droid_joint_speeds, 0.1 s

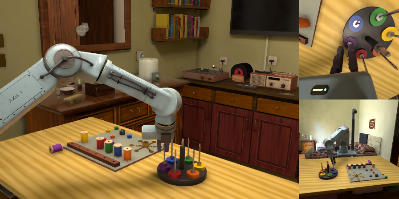R joints -1 54 -37 73 35 72 69, 705 -150 96, 26 21 -94, 67 -74 1, 14. Torso joints 528. Base. Camera -86 -806 527, 71 66 -25, 68 -73 1

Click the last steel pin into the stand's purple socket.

[0.01, -0.01, -0.01, -0.06, -0.05, 0.06, 0.02, 0.81, 0.000, 0.000, 0.000, 0.00]
